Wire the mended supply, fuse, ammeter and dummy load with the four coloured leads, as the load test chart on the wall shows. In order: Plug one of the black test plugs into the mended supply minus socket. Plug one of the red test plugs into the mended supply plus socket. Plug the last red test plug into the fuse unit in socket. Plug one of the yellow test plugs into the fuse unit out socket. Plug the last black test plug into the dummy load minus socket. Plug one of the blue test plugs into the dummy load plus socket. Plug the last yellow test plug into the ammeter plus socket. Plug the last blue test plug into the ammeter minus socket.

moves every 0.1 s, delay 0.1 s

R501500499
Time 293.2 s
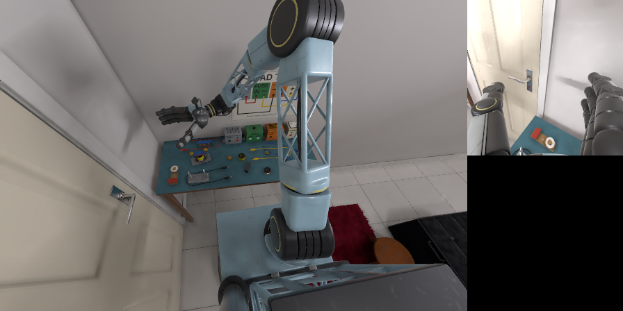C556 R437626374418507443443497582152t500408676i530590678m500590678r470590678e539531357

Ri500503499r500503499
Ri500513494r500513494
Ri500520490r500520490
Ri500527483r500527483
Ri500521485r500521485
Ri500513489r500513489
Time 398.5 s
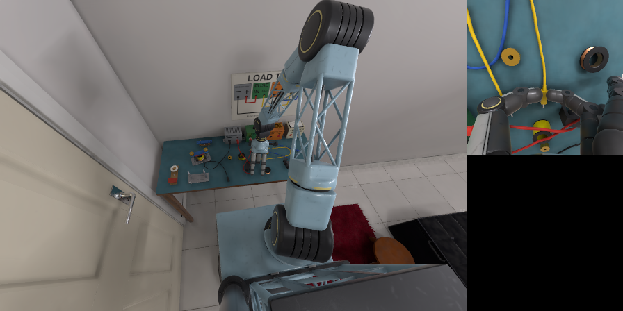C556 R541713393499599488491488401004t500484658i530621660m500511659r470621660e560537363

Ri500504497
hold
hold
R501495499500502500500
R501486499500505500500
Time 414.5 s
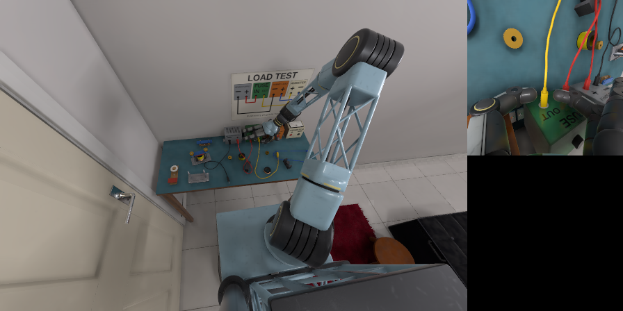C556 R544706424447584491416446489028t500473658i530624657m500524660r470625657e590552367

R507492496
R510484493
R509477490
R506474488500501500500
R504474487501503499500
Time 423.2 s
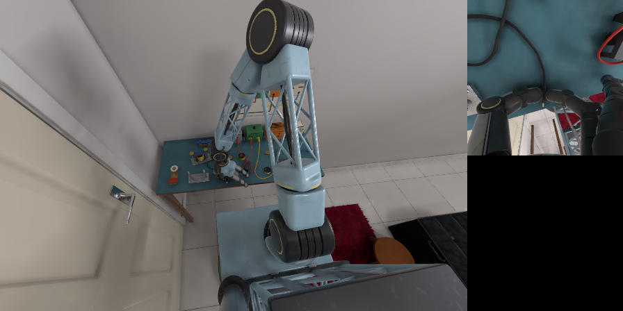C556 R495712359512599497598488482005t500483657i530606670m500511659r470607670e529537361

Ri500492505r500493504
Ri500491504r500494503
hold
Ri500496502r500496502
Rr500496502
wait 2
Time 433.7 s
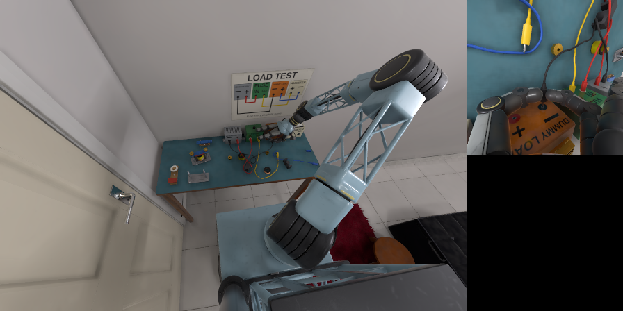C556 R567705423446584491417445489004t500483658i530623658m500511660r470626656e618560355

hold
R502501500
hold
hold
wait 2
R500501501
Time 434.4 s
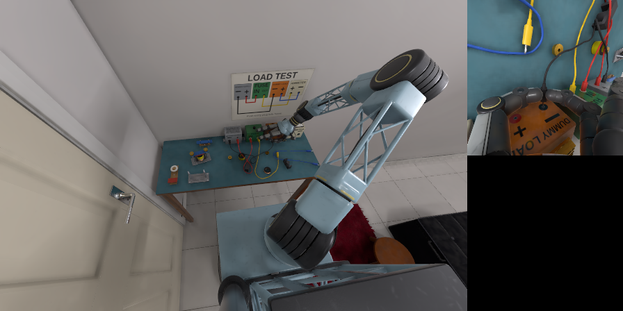C556 R567705423446584491417445489004t500483658i530623658m500511660r470626656e618560355

R500501502
R500501502
R501500503
R501501504
R501501500
hold
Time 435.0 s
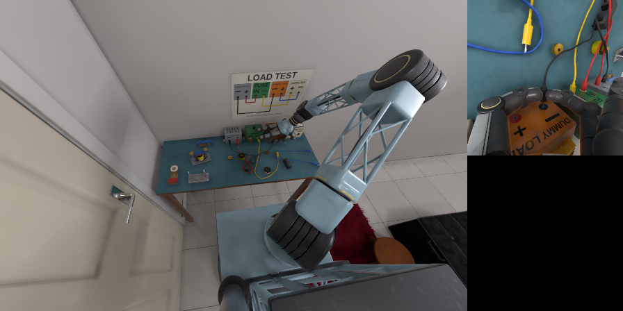C556 R567705424446584491417445489004t500483658i530623658m500511660r470626656e618561356

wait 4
R501500501
R501500502
R500500503
R500501504
hold
hold
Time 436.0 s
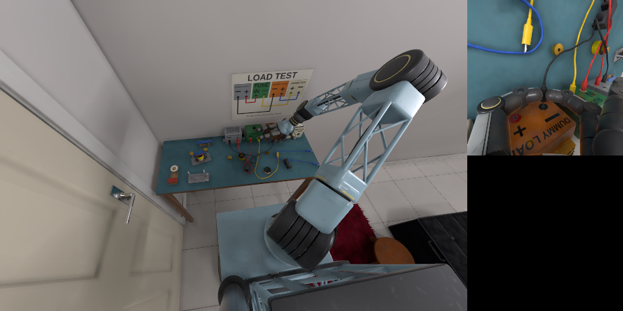C556 R567705424446584491417445490004t500483658i530623658m500511660r470626656e618561356

hold
R501500500
R501501498
hold
R500501498
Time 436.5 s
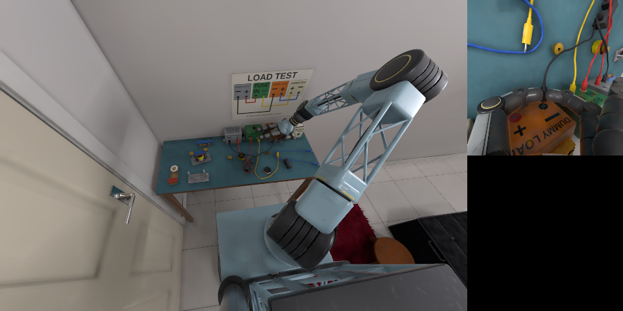C556 R567705423446584491417445489004t500483658i530623658m500511660r470626656e618561355

hold
hold
hold
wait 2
R502501499
hold
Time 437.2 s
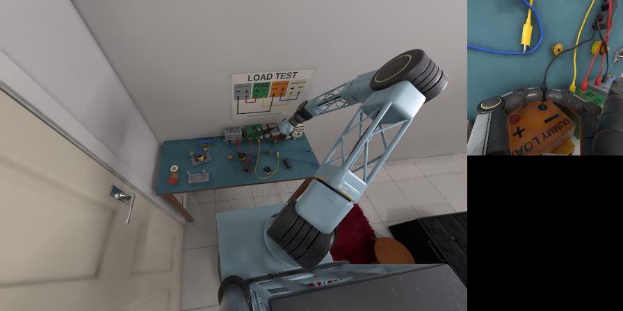C556 R567705423446584491417445489004t500483658i530623658m500511660r470626656e618560355

hold
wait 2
R501500501
R501501502
R500501502
R500501502
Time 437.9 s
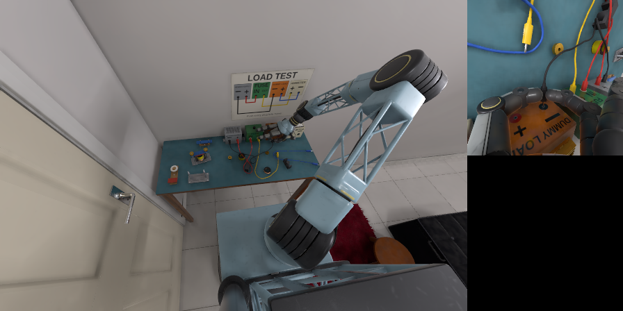C556 R567705424446584491417445489004t500483658i530623658m500511660r470626656e618561356

R500500503
R500501504
R501501500
hold
hold
hold
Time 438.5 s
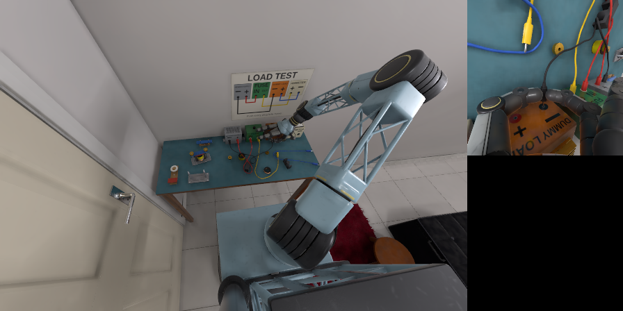C556 R567705424446584491417445490004t500483658i530623658m500511660r470626656e618561356

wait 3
R500500502
R500500503
hold
R500501503
hold
hold
R501501500
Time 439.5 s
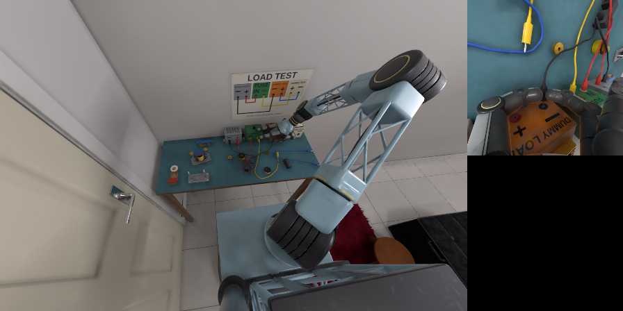C556 R567705424446584491417445490004t500483658i530623658m500511660r470626656e618561356

R501501498
R501500498
hold
hold
hold
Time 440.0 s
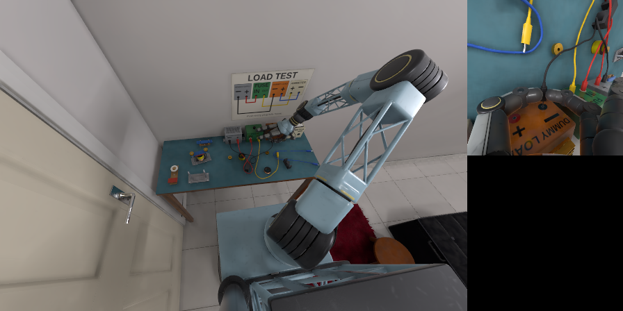C556 R567705424446584491417445489004t500483658i530623658m500511660r470626656e618561355

hold
R501501500
R501501502
hold
R500500503
R500500504
R501501500
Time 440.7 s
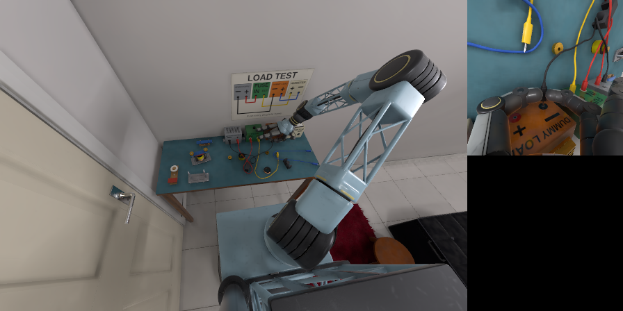C556 R567705425446584491417445489004t500483658i530623658m500511660r470626656e618561356

hold
hold
hold
hold
hold
hold
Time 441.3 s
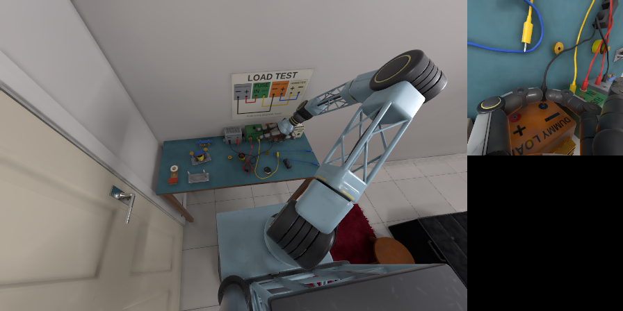C556 R567705424446584491417445489004t500483658i530623658m500511660r470626656e618561356

hold
R501501501
R500501502
R500501503
hold
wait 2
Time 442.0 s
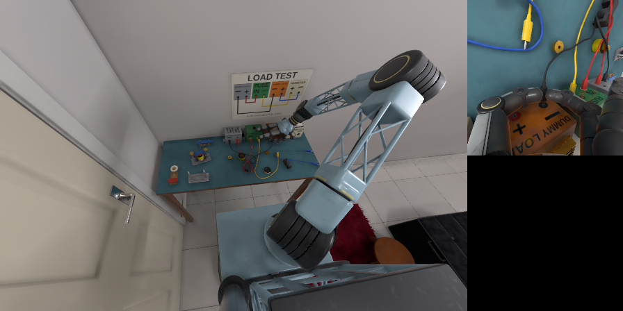C556 R567705425446584491417445489004t500483658i530623658m500511660r470626656e618561356

Rt500508496m500488493
R501501500t500501500i500501500m500499500
Rt500499500m500501500
hold
Rt500498500m500502500
Rt500497500m500504500
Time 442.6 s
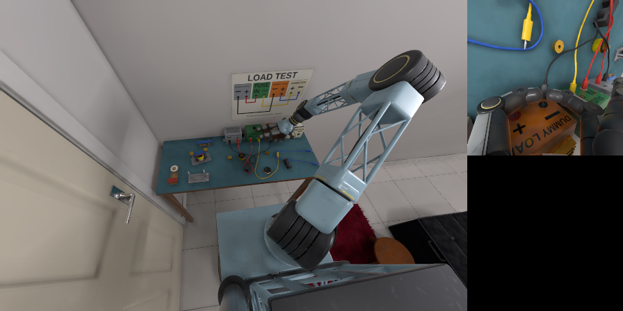C556 R567705425446584491417445489006t500482658i530624658m500512660r470626656e618561356

Rt500498500m500504500r500499501
Rt500500499i500501499
Rt500501500
hold
hold
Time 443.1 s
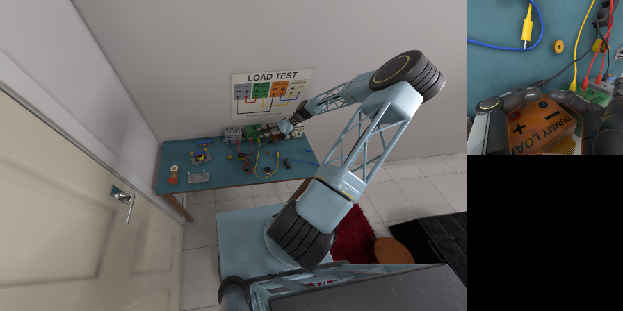C556 R567705425446584491417445489011t500481658i530624657m500516660r470625656e618561356

hold
R500502499
R498506499
R498508499
hold
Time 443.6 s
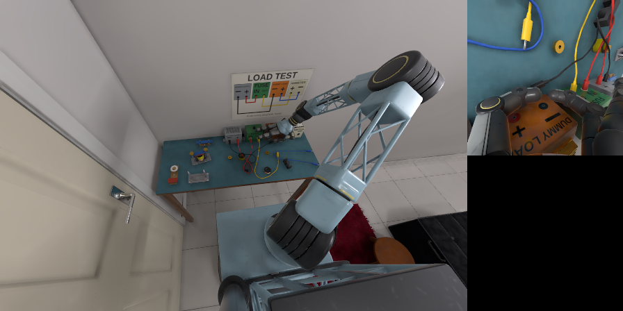C556 R566707425446584491417445489011t500482658i530625657m500516660r470625657e618562357

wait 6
R500501500
hold
hold
hold
Rt500504500m500496500
Rt500505500m500494500
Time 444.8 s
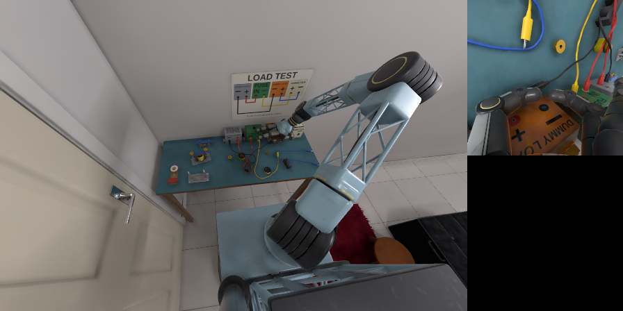C556 R566707425446584491417445490011t500482658i530625657m500516660r470625657e618562357

Rt500505500
Rt500504500m500494500
Rt500504500
Rt500504500
Rt500501499i500500501m500496498r500499501
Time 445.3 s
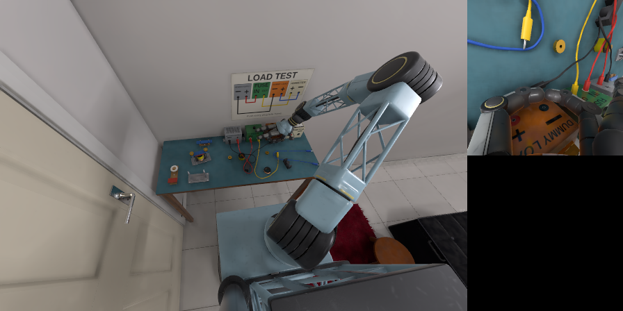C556 R566707425446584491417445490000t500488659i530625657m500508661r470625657e618562357

Rt500502498i500494505m500495497r500496504
Ri500493506r500494505
Rr500494505
Rr500494505
Ri500502498r500492506
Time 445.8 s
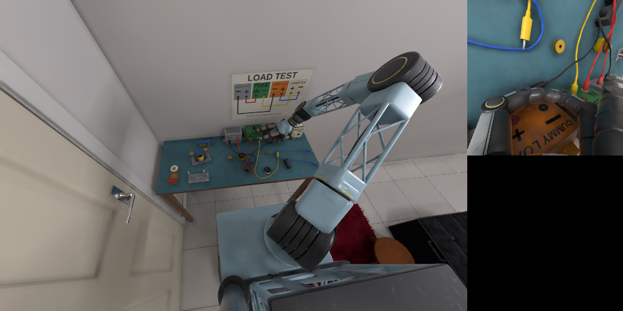C556 R566707425446583491417445489000t500488658i530614666m500508660r470622659e618563357

Rt500501499m500497498
R501501499i500503498
R502497496502500498500r500492506
R503493493505500496500t500501499
R503492494511499493500r500492506
R503494497516499491500r500493505
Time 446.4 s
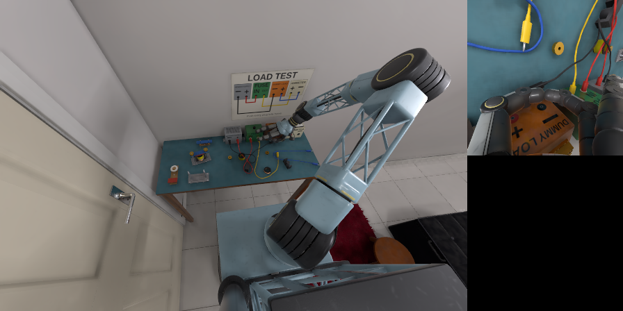C556 R566704423449586497415449485000t500488658i530616665m500507660r470615664e618557353

R502495499519500490500t500501499r500495504
R504495499519500490500
R503495500519500490500
R503496500518500490500
R502498499515501492500
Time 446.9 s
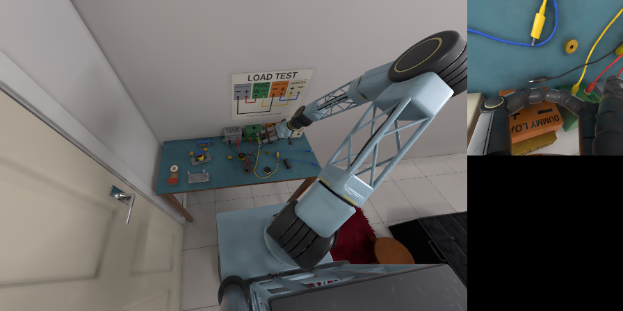C556 R567702424464590525408472472000t500487657i530616665m500507660r470611668e616546345

R503498499511501494500
R502500500506500497500m500498498
Rt500501499
Rm500498499
hold
hold
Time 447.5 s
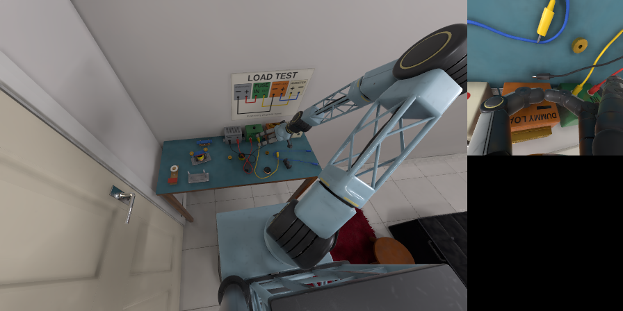C556 R568701424469589534407480470000t500487657i530616665m500508660r470610668e615544343

Rt500506507i500505496m500495501r500513490
hold
Rt500506506i500505496m500494501r500511491
Rt500506504i500505495m500494501r500506494
Rt500504503i500505495m500494501
Rt500504502i500505495m500493501
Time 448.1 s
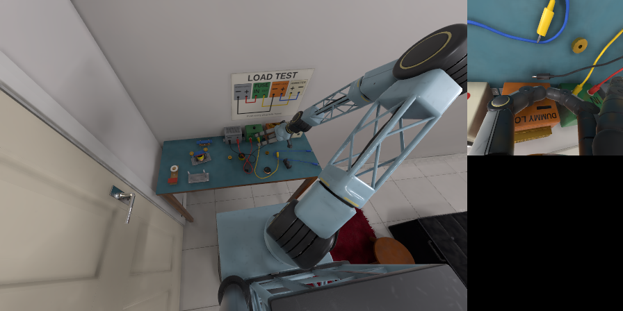C556 R568701424469589534407480470000t500491666i530621660m500510668r470624657e615544343

Ri500505495m500493501
Rm500493501
Rt500503500i500505495m500493501
Rt500501502m500495501
Rt500499503m500496501
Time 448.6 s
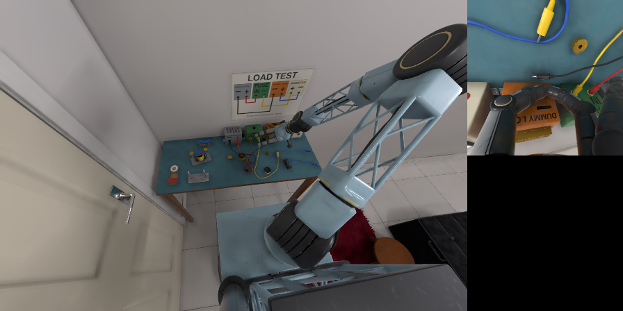C556 R568701424469589534407480470000t500491670i530621661m500510674r470626655e615544343

Rt500497504m500498502
Rt500497504m500499502
R499502501499500500500m500500502
R494504503497500499500
R491507505496500499500
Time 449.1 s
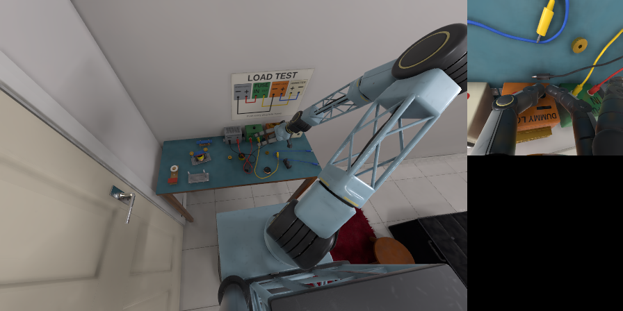C556 R567702425470589533407479470000t500487676i530621661m500511678r470626655e613544345

R490509505
R495511502498500500500
R499511500
R501509496497499499500
R503507491495499498500
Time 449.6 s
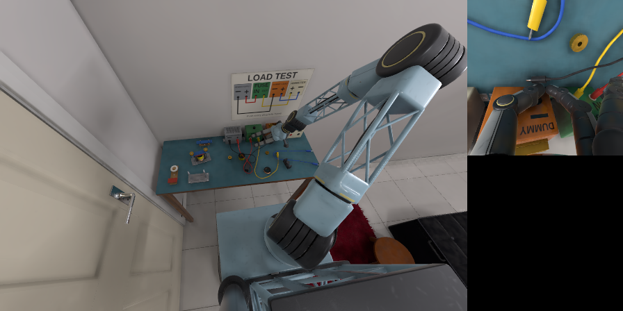C556 R564707426470591529407479471000t500487676i530621661m500511678r470626655e609546350

R505503488493499497500
R506501487492498497500t500499500
R507501486491498498500t500498500
R507501486491498498500t500497500
R507498489492497497500t500497500
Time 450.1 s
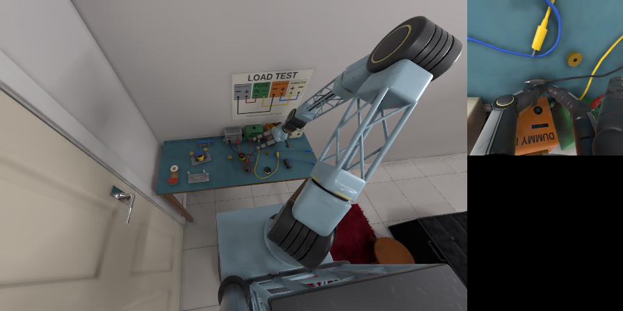C556 R567707419473595516407479471000t500488675i530621661m500511678r470626655e602543352

R505493494492495497500t500497501e475488503
R502488499492494497500t500499501e475489503
R500487502492494497500t500501500
R501490503494495498500
Rt500502500
